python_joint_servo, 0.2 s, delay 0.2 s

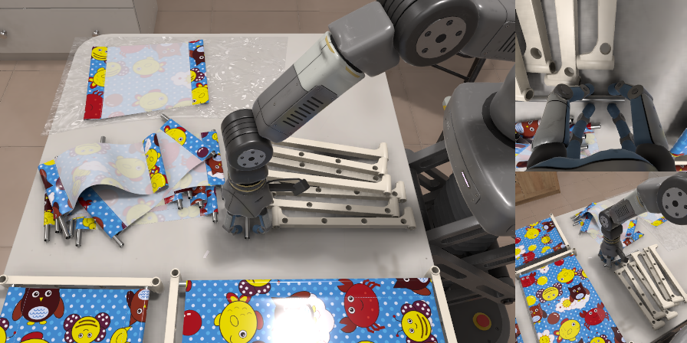R joints -11 65 72 0 43 -34, 484 92 12, 0 0 -100, 70 71 0, 32, tips 0 -23 123, 22 0 123, 0 22 123, -22 0 123. Torso joints 201. Camera 478 493 735, -2 -58 -82, -100 1 1
arm.servo_j([-0.195, 1.135, 1.259, -0.003, 0.743, -0.593])
arm.gripper.move(0.032)
arm.move_thumb(0.000, -0.023, 0.123)
arm.move_index(0.022, 0.000, 0.123)
arm.move_middle(0.000, 0.022, 0.123)
arm.move_ring(-0.022, 0.000, 0.123)
torso.move(0.201)

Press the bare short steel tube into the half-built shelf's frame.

arm.servo_j([-0.194, 1.142, 1.254, -0.003, 0.741, -0.593])
arm.gripper.move(0.021)
arm.move_thumb(0.000, -0.018, 0.123)
arm.move_index(0.017, 0.000, 0.123)
arm.move_middle(0.000, 0.017, 0.123)
arm.move_ring(-0.017, 0.000, 0.123)
